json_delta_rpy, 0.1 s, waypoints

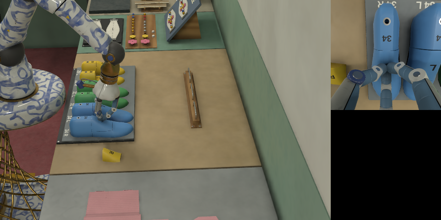R 392 -193 82, -24 1 -97, 48 87 -11, 0, tips 0 -7 148, 9 5 147, -6 4 149. Base. Camera 569 -1643 1078, 3 83 -56, 100 -4 -2

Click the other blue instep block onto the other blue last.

{"arm": {"position": {"x": 0.0, "y": 0.1, "z": -0.3}, "rotation": {"roll": -0.1, "pitch": 0.0, "yaw": 0.0}, "grip": 0.01, "thumb": {"thumb_x": 0.0, "thumb_y": 2.6, "thumb_z": -1.1}, "index": {"index_x": -4.0, "index_y": -2.7, "index_z": -0.3}, "middle": {"middle_x": 3.2, "middle_y": -2.9, "middle_z": -1.6}}, "base": {"forward": 0.0, "left": 0.1, "turn_left": 0.0}}
